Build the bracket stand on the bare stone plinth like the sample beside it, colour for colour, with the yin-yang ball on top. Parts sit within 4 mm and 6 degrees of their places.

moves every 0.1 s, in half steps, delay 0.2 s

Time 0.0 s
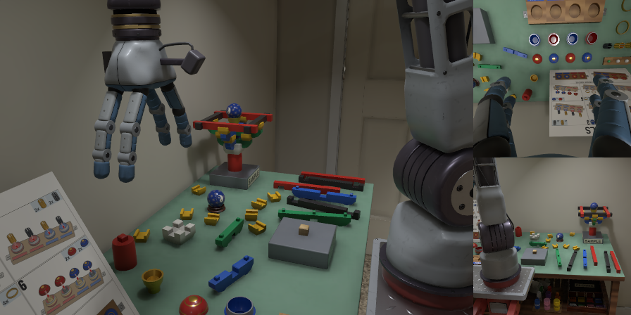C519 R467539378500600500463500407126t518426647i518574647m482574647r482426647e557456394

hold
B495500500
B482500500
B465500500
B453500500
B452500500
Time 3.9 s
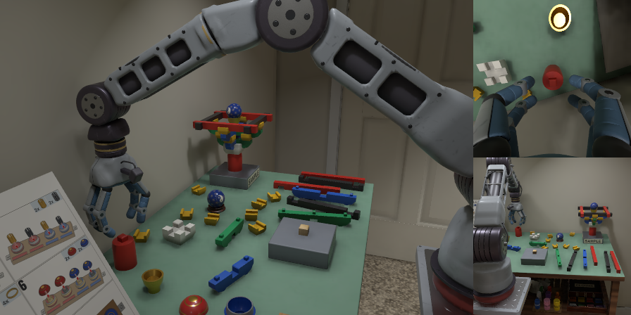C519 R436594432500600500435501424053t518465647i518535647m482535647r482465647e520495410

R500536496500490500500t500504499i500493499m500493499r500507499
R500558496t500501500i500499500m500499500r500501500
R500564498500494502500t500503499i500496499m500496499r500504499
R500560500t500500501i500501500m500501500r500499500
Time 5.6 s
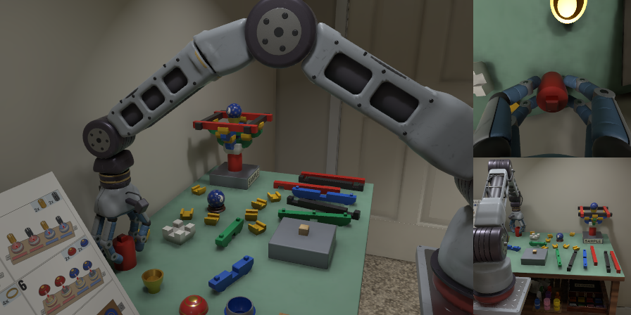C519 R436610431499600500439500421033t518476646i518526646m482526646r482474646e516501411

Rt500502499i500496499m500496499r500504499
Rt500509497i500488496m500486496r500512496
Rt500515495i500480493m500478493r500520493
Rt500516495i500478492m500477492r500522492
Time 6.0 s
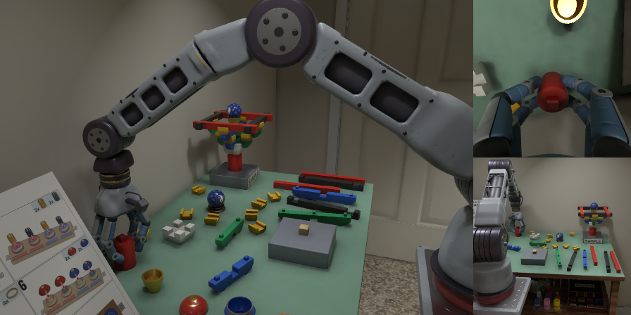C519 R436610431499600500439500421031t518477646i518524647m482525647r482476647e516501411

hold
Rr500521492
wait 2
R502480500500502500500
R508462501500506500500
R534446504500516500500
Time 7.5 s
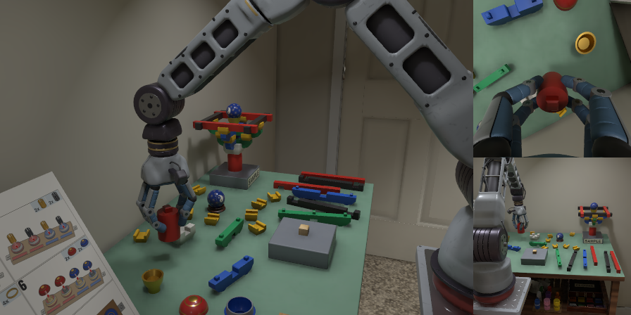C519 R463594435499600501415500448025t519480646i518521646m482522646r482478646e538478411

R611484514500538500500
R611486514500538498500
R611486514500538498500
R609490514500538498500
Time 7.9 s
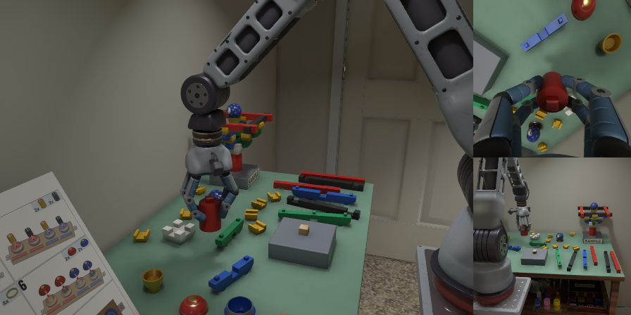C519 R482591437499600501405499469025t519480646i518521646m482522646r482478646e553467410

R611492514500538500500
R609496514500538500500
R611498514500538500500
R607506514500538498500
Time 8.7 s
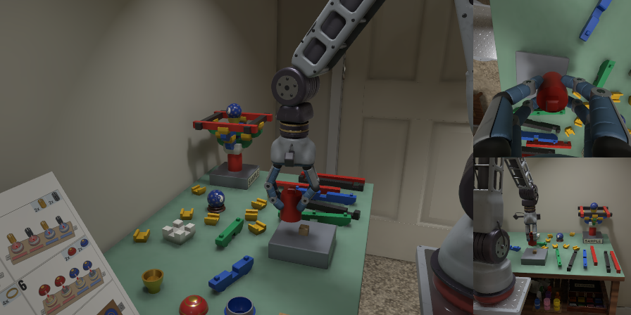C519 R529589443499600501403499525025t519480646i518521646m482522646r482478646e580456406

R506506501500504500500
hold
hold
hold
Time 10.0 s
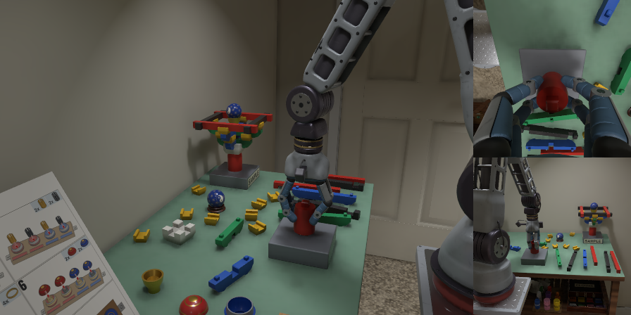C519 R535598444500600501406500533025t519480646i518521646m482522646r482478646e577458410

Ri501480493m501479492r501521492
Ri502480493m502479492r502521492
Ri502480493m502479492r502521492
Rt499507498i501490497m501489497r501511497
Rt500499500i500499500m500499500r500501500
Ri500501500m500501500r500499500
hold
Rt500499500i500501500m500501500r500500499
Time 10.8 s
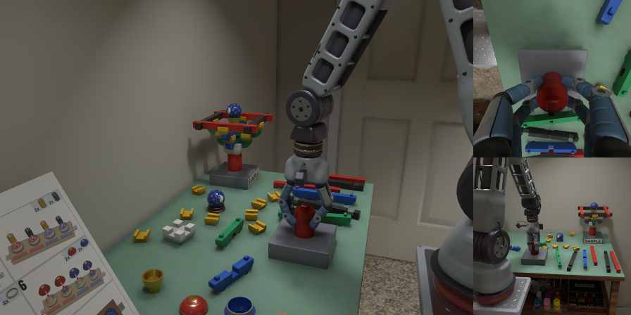C519 R534600444500600501406500533028t519478646i518522646m482524646r482477646e576458411

Rr500499500
Rt500495500i500505500m500504500r500496500
Rt499491500i500508500m500507500r500492500
Ri500508500m500507500r500492500
Rt499496500i500504500m500503500r500496500
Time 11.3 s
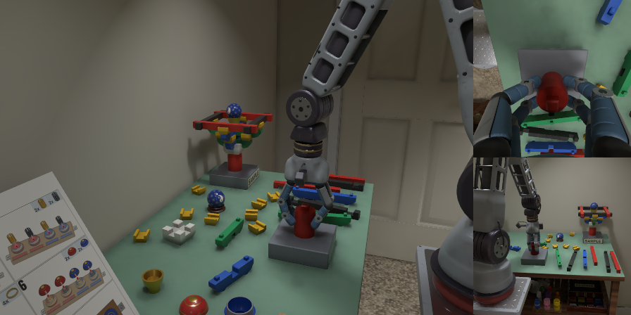C519 R534600444500600501406500533034t519475646i518526646m482526646r482474646e576458411

Ri500501500
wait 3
R500482500
R500460500
R496430502500502500500
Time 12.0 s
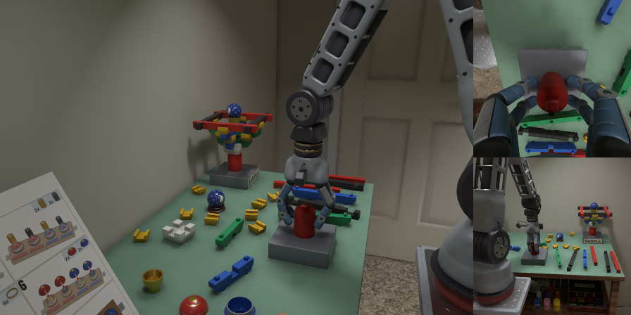C519 R534600444500600501406500533046t518469646i518531646m482531647r482469646e576458411

R486416502t500498500i500502500m500502500r500498500
R449432510500506500500t500494500i500506500m500506500r500495500
R410466516500508500500t500491500i500509500m500509500r500491500
R385500522498510500500t500489500i500511500m500511500r500489500
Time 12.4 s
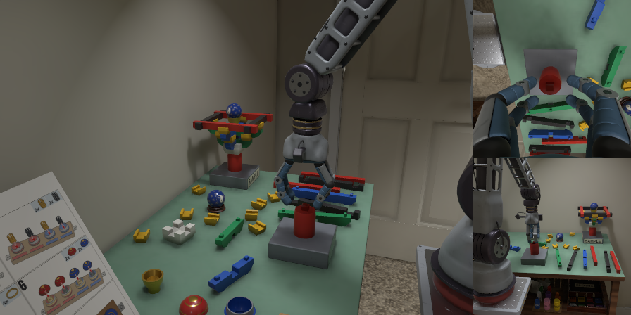C519 R533586444500600501406499534047t518468646i518532646m482532647r482468646e584455405

R383512519500510500500t500491500i500509500m500509500r500491500
R383524521500510500500
R383526521500510502500
R385532522500510502500
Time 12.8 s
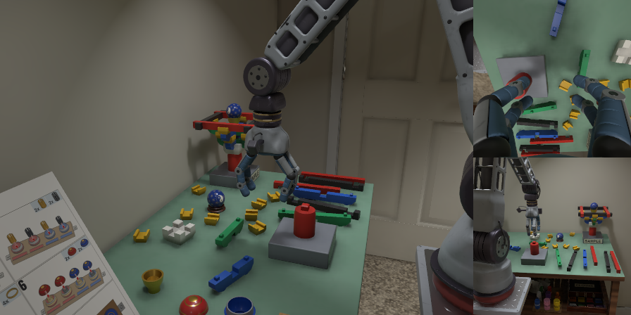C519 R511585448501600501409500540070t518457646i518543646m482543647r482457646e573459409

R387532520500510502500
R387536520500510500500
R389538520500510502500
R391542520500510502500
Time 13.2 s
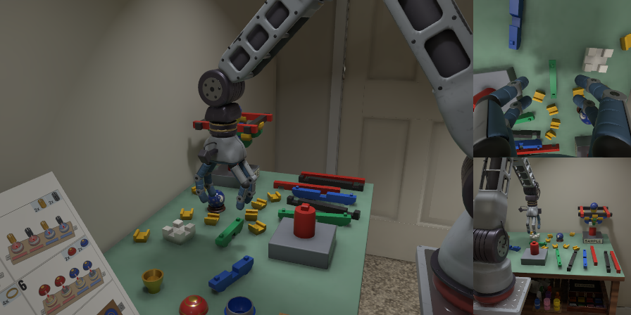C519 R488591452500600500412500547073t518455646i518544646m482544647r482456646e554468416

R399542519500510502500
R420540513502508502500
R449532508502506502500
R475518503
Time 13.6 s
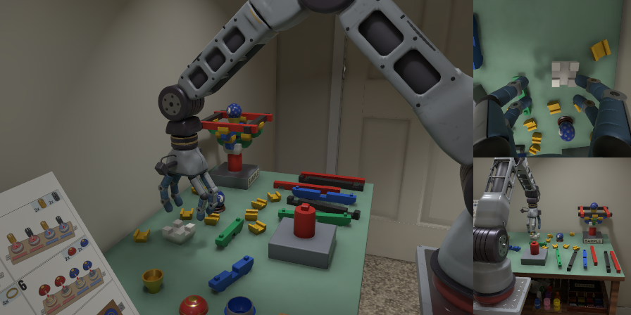C519 R466599456501600500415501553073t518455646i518544646m482544647r482456646e538481422

R492508503
hold
R500500500
hold
R500510500t500501500i500499500m500499500r500501500
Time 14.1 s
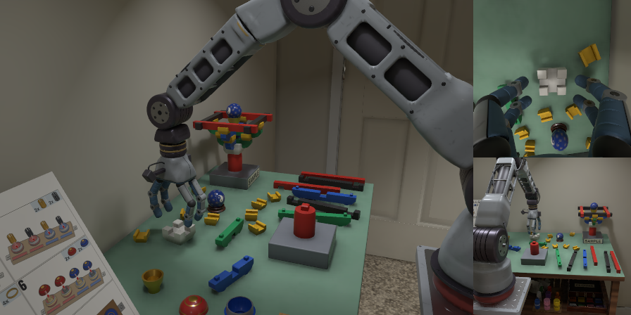C519 R462603457500600501416500554073t518455646i518544646m482544647r482456646e532487423

R500530500t500506500i500493500m500493500r500507500
R500548500t500502500i500498500m500499500r500502500
R500552500t500504500i500495500m500496500r500505500
R500538500t500499500i500501500m500501500r500499500
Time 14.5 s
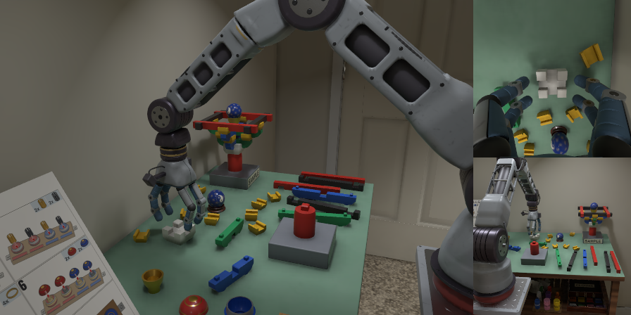C519 R462605457500600501416499554070t518457646i518543646m482543647r482457646e532488424

R500520500
Rt500499500
hold
Rt500504500i500496500m500496500r500504500
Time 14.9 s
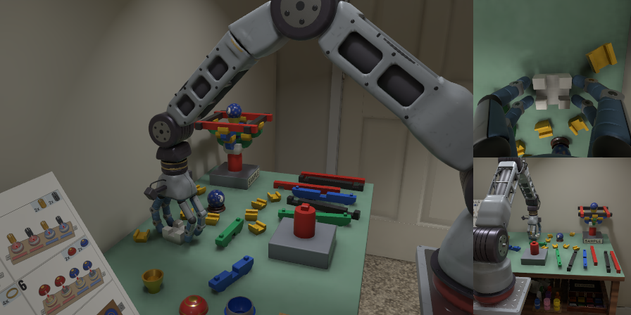C519 R462613457500600501416499554066t518458646i518541646m482541647r482459646e529492425

Rt500505500i500495500m500495500r500505500
Rt500505500i500495500m500495500
Rt500505500i500495500m500495500r500505500
Rt500505500i500495500m500495500r500505500
Rt500505500i500495500m500495500r500505500
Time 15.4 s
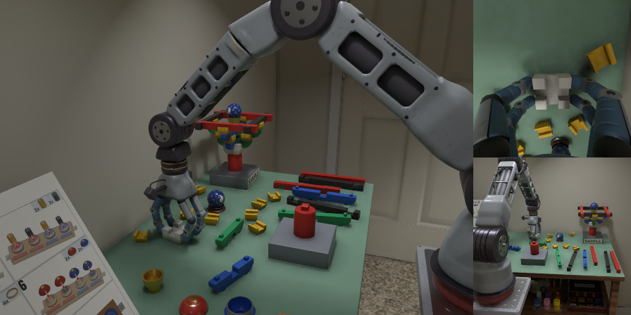C519 R462613457500600501416499554058t518463646i518537646m482537647r482463646e529492425

Rt500501500i500499500m500498500r500501500
Rt500506499i500490498m500489498r500510498
Rt500513497i500480495m500480495r500519496
Rt500517496i500475493m500475493r500525494
Ri500477494
Rm500477494
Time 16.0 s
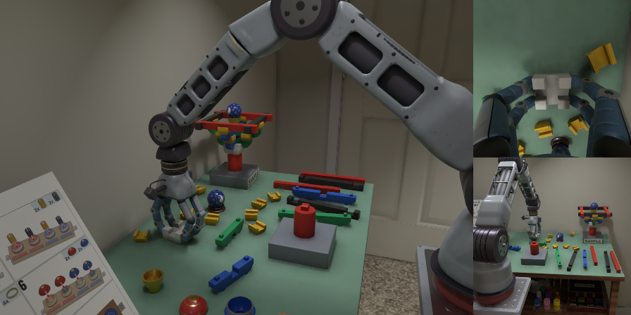C519 R462613457500600501416499554051t518466646i518533646m482533646r482466646e529492425

hold
Rr500523494
hold
R500496500
R502482500
R508464499500498500500
R535450494500496500500
R566444489500494500500
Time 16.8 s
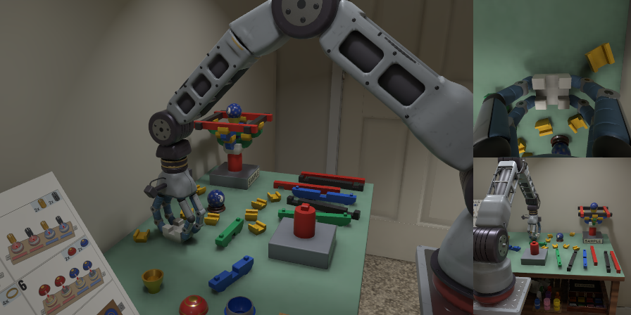C519 R462611457500600501416499554050t518467646i518533646m482533646r482467646e529491425

R590442486500494500500
R596448482498492498500
R598452483498492498500
R598454483500492498500
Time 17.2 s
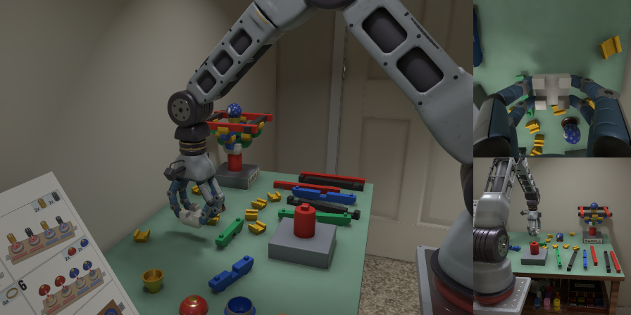C519 R473601455499600501414499551050t518467646i518533646m482533646r482467646e539480422

R600454483500492500500
R601456481500492498500
R603458481500494498500
R603460481500494498500
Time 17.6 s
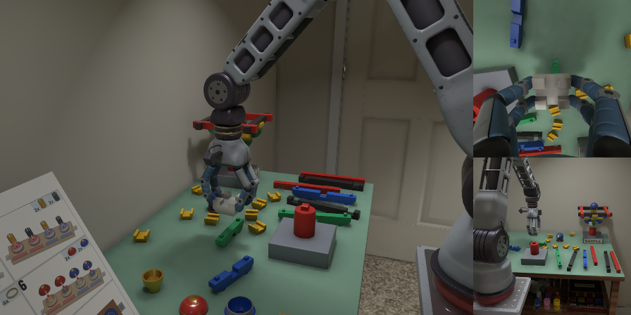C519 R495591451499600500411499546050t518467646i518533646m482533646r482467646e555468416

R604464483498492498500
R603468481498492498500
R603474481500492498500
R596482482500494500500
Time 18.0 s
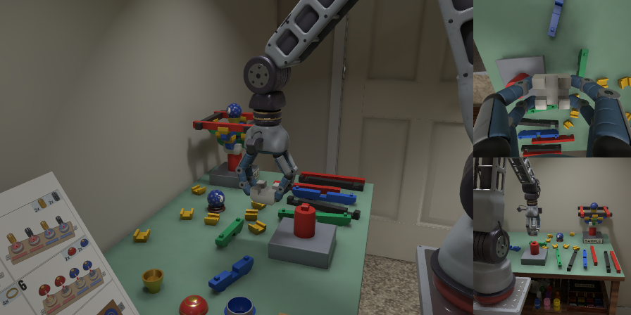C519 R516583447500600500409500541050t518467646i518533646m482533646r482467646e573459409

R574500488500494500500
R545512493
R521512496500498498500
hold
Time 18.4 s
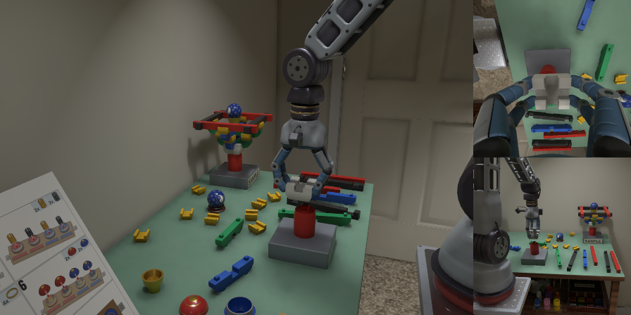C519 R533581444499600501407499537050t518467646i518533646m482533646r482467646e588454402

hold
hold
hold
R500510500
R498520500
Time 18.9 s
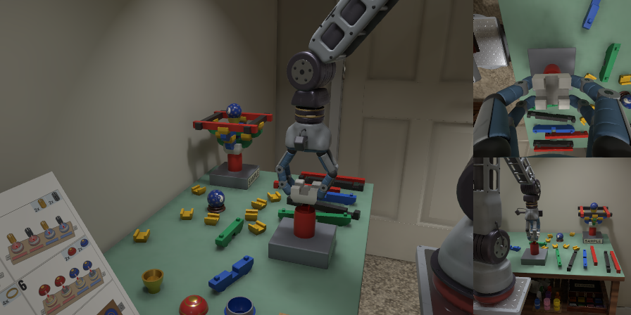C519 R535582444500600501407500537050t518467646i518533646m482533646r482467646e588454401

R498522500
R500518500
R500516500
R500518500
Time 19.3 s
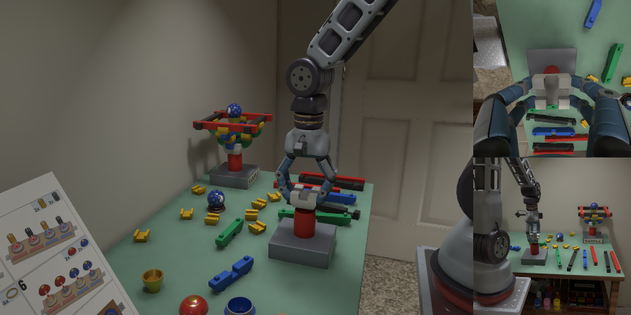C519 R534585444500600501407500537050t518467646i518533646m482533646r482467646e586455403

R500512500
hold
hold
Rt500508498i500488498m500488498r500512498
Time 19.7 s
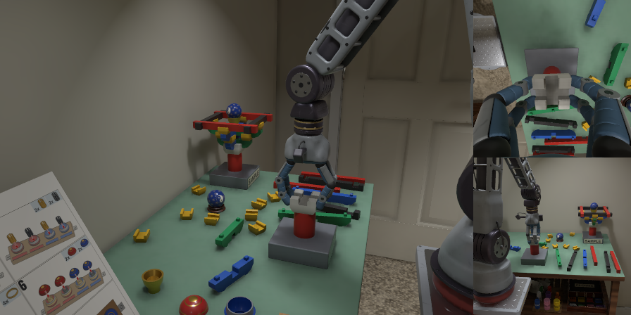C519 R534588444500600501407500537050t518467646i518533646m482533646r482467646e584455405

Rt500499500i500499500m500499500r500501500
Ri500501500m500501500r500499500
hold
Rt500499500i500501500m500501500r500499500
hold
Rt500495500i500504500m500505500r500495500
Rt500495500i500505500m500505500r500495500
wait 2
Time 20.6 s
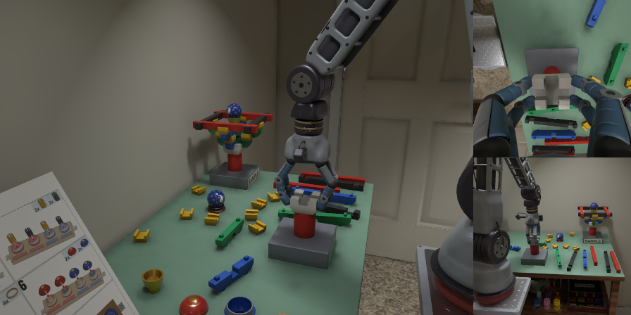C519 R534588444500600501407500537058t518462646i518537646m482537646r482463646e584455405

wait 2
R500482500
R496462498
R476446483500506500500
R451448466500512500500t500502500i500498500m500498500r500502500
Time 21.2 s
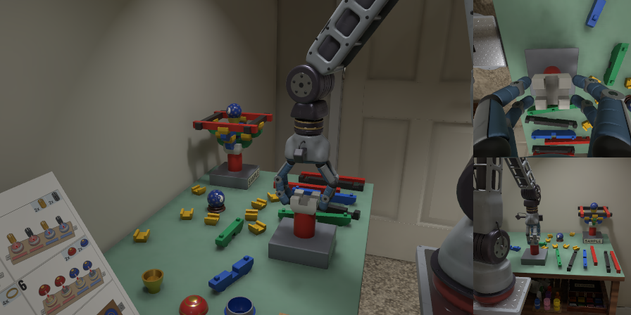C519 R534587444500600500407500537064t518460646i518540646m482540646r482460646e585455404

R427468448500516500500t500505500i500495500m500495500r500505500
R412496438500518500500t500509500i500491500m500491500r500509500
R405524433498520500500t500511500i500489500m500489500r500511500
R404536435498520502500t500504500i500496500m500496500r500504500
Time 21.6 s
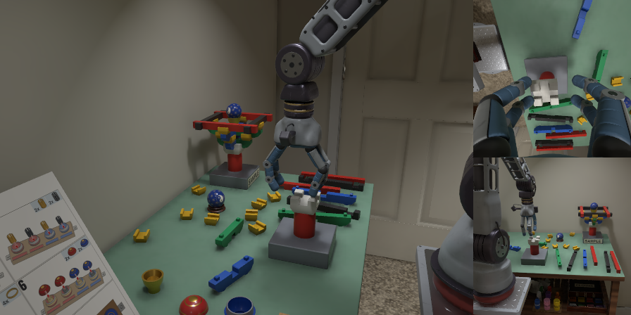C519 R526578438500600501410500543061t518461646i518539646m482539646r482461646e587454400

R408548438500520502500t500505499i500493499m500493499r500507499
R414558438500520502500t500501500i500499500m500499500r500501500
R425574446500520502500t500504500i500496500m500496500r500504500
R438580457498518502500t500500501i500499500m500498500r500502500
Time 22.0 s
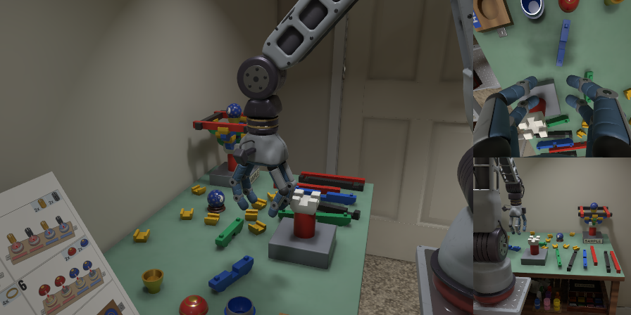C519 R507584425500600501416500555044t518470646i518530646m482530646r482470646e573458401

R461574474498514502500t500507499i500489498m500489498r500511498
R479556486500510502500t500501500i500500501m500499500r500500501
R494532495t500502500i500499500m500499500r500501500
Ri500503501m500503501r500497501
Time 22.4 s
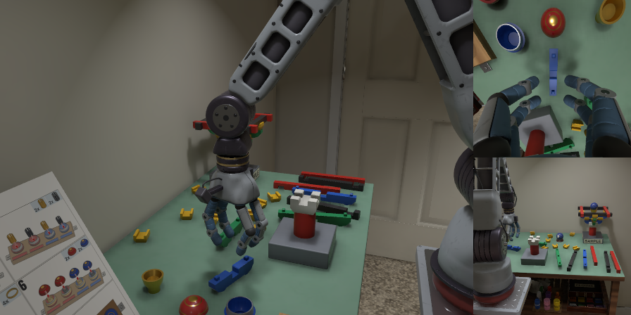C519 R495599416500600500424500565037t518473646i518526646m482526646r482474646e555465401

hold
hold
R500520500t500501500i500499500m500499500r500501500
R500540500
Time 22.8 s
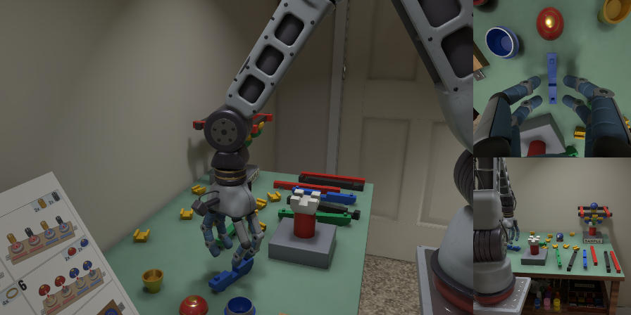C519 R494603415500600501425499566034t518475646i518525646m482525646r482475646e552467402

R500552500t500505499i500493499m500493499r500507499
R500546500t500501500i500500501m500500501r500501500
R500530500t500501500i500499500m500499500r500502500
R500512500t500506499i500492498m500492498r500509498
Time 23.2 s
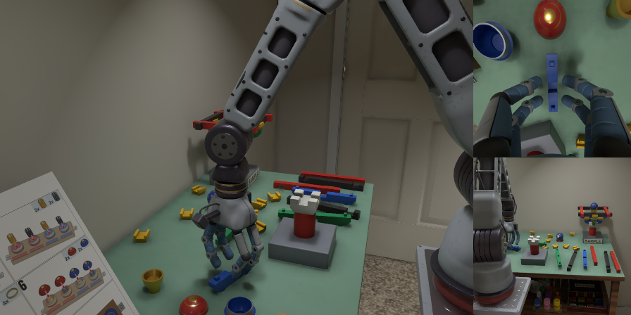C519 R494610416500600500425499566029t518477646i518523646m482522646r482478646e547469403

Rt500500501i500499500m500499500r500500501
Rt500500501r500499501
Rt500501501i500500501m500500501r500500501
Rt500505500i500497501m500497501r500504500
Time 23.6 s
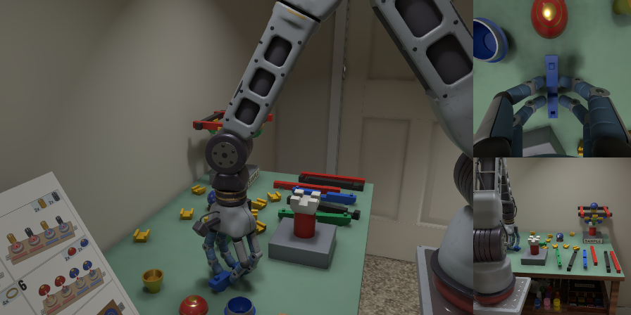C519 R494613416500600501425499566023t518480646i518519646m482519646r482482646e545471403

Rt500506500r500505500
Rt500505500i500496500m500495500r500505500
Rt500505500i500495500m500495500r500505500
Rt500506500i500495500m500494500r500505500
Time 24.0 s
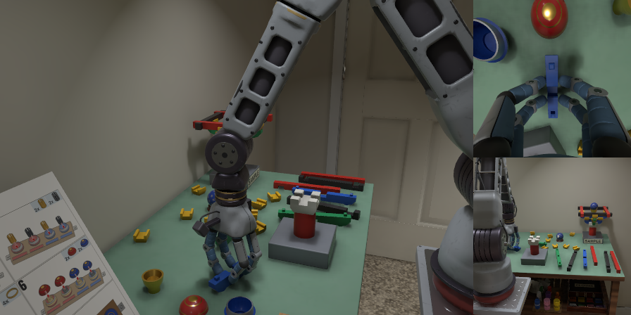C519 R494613416500600501425499566019t518483647i518518647m482518647r482483646e545471403

Rt500504498i500495498m500495498r500505498
Rt500509496i500486494m500486494r500513494
Rt500514492i500478489m500478489r500521489
Rt500516493i500477489m500477489r500523489
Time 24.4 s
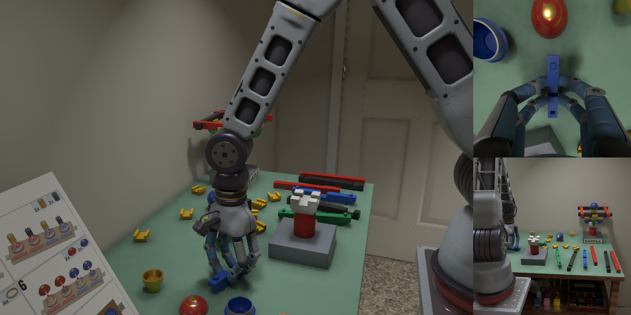C519 R494613416500600501425499566014t518486647i518517647m482516647r482485647e545471403

Rt500515493r500522490
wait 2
R500480500
R502456502
R504426504500494500500
R511408509498488500500
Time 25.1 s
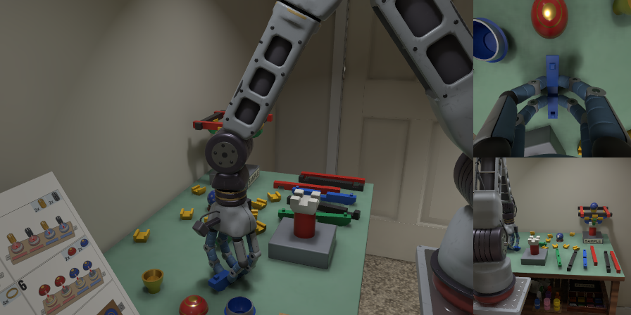C519 R494612416500600500425500566012t518487646i518515646m482515646r482486646e545471403

R524396517500486500500
R537398526500484500500
R552408536500484498500
R563420545500482498500
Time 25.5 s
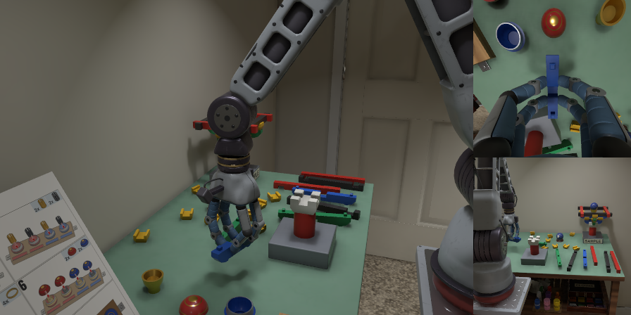C519 R495597417499600500422500562012t518487646i518515646m482515646r482486646e559463401

R575434552500482500500
R580446557500482500500
R586458560500484500500
R590472562502484498500
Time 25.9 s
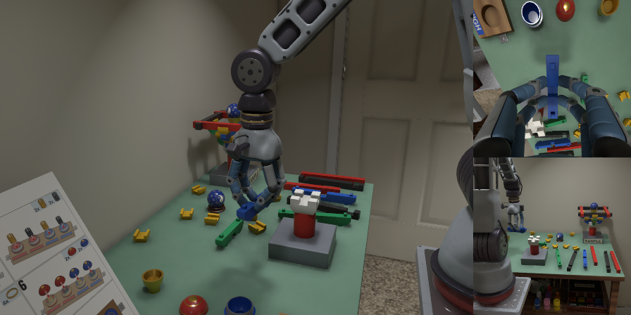C519 R508578426499600500414499551012t518487646i518515646m482515646r482486646e578456400

R590490562502484498500
R582508559500484498500
R560522543500488498500
R536528524502492498500
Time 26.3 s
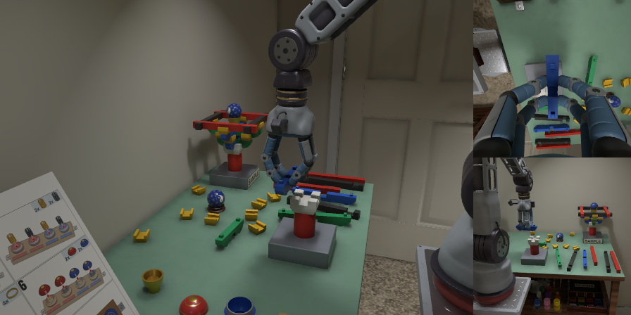C519 R526572438499600500409499541012t518487646i518515646m482515646r482486646e591454397

R515522510
R506510503500498500500
hold
hold
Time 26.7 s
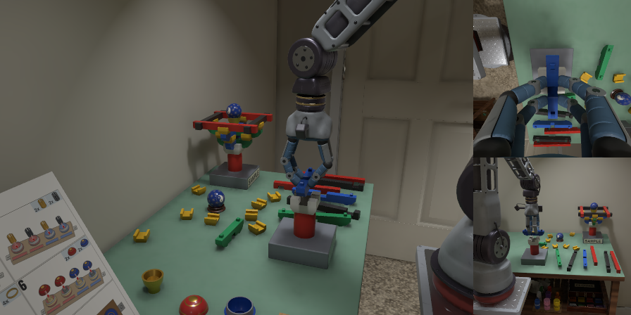C519 R535576444499600501406499535012t518487646i518515646m482515646r482486646e592454398

hold
R498510500
R498518500
R500522500
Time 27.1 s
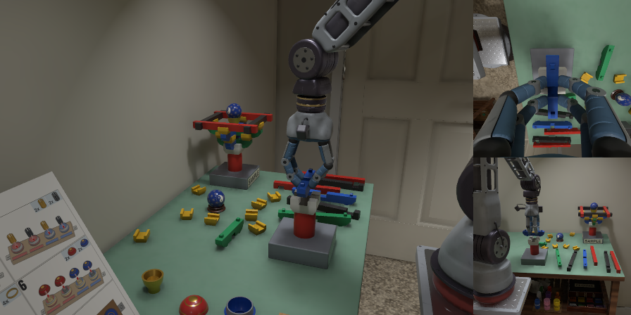C519 R535577444499600500406499535012t518487646i518515646m482515646r482486646e592454399

R500516500
R500518502
R500518500
R500514500
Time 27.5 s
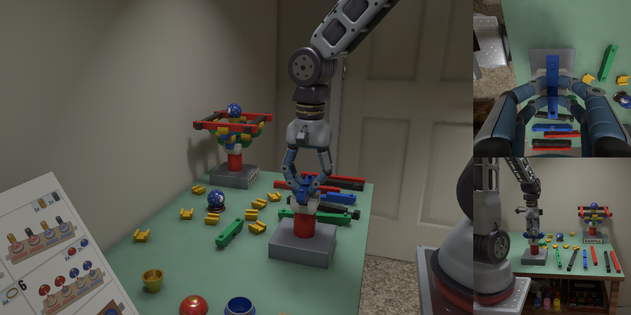C519 R535580444499600500406499535012t518487646i518515646m482515646r482486646e590454400

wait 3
Rt500508497i500488496m500488496r500511496
Rt500499500i500499500m500499500r500501500
Ri500501500m500501500r500499500
hold
Rt500500499i500501499m500500499r500500499
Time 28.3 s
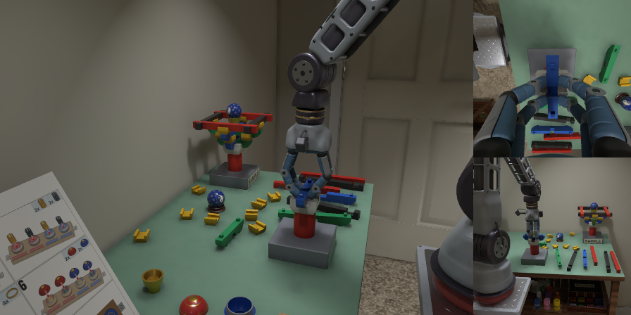C519 R535583444499600500406499535013t518487646i518516646m482515647r482486646e588454402

Rt500499500m500501500r500499500
Rt500495500i500505500m500505500r500495500
Rt500492500i500507500m500508500r500492500
Ri500506501m500505500r500494500
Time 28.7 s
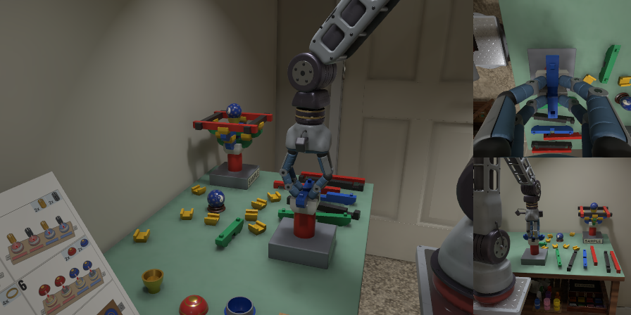C519 R535583444499600500406499535017t518484646i518518646m482517647r482484646e588454402

Ri500502500
hold
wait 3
R500484500
R496468502t500498500i500502500m500502500r500497500
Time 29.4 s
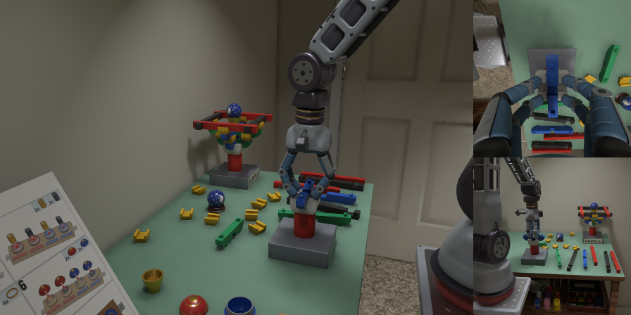C519 R535583444499600500406499535030t518477646i518523646m482523647r482477646e588454402

R469460509500502500500
R440466518500504500500m500502500
R413488527500504498500
R402512530500506500500m500501500
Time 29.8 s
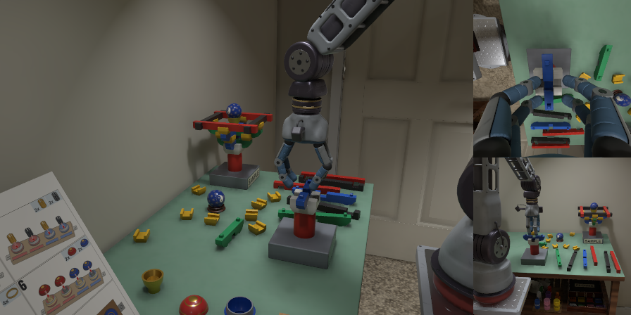C519 R531577445499600500407499536033t518475646i518525646m482524647r482475646e590454400

R398536531500506500500
R402546528500506500500
R407558526500506500500
R415566525500506502500
